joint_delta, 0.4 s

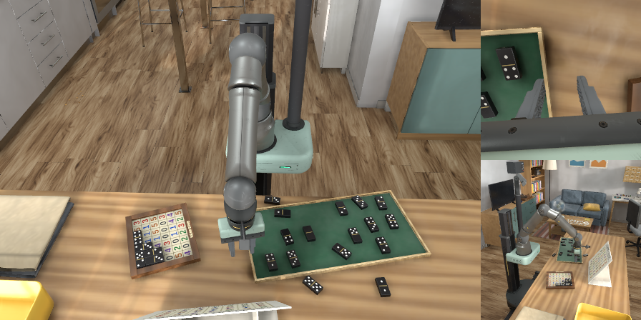R joints 3 31 2 98 -1 51 -15, 573 -15 65, 0 0 -100, 25 -97 0, 41. Torso joints 410. Base. Camera 1161 41 912, -75 -7 -66, -7 100 -3

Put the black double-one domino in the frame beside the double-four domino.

R396527504451495522628500
